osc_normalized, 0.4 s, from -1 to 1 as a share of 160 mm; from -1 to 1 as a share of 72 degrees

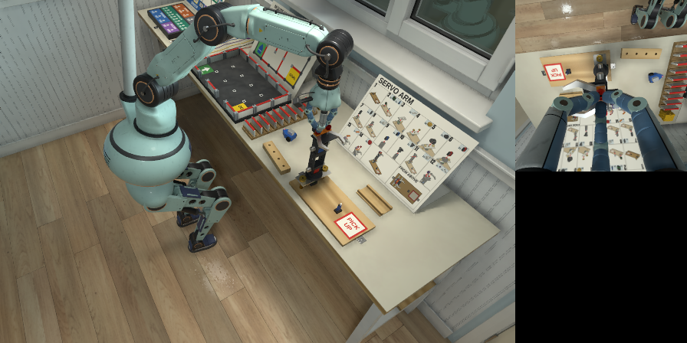R 340 -468 1040, 0 1 -100, 51 86 1, 6, tips 0 -11 147, 9 5 146, -10 5 147. Base. Camera -188 -1098 1734, 30 59 -75, 90 -44 2

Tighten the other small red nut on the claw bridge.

[0.000, 0.000, -0.046, 0.000, 0.000, -0.258, 0.91, 0.000, 0.000, 0.000, 0.000, 0.000, 0.000, 0.000, 0.000, 0.000, 0.000, 0.000, 0.000]
